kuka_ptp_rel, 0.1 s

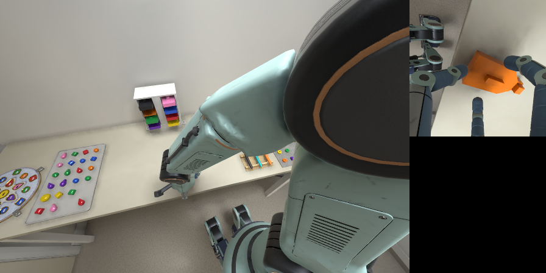R joints -38 5 138 -34 26 84, 265 183 36, 16 -4 -99, 95 -27 17, 65, tips 0 -24 146, 42 24 147, -42 24 147. Torso joints 170. Base. Camera 49 182 612, 57 -22 -79, -37 -93 0

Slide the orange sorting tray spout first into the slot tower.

PTP_REL {A1 0.52, A2 0.57, A3 0.14, A4 -0.42, A5 -1.04, A6 0.01}
GRIP(65.4)
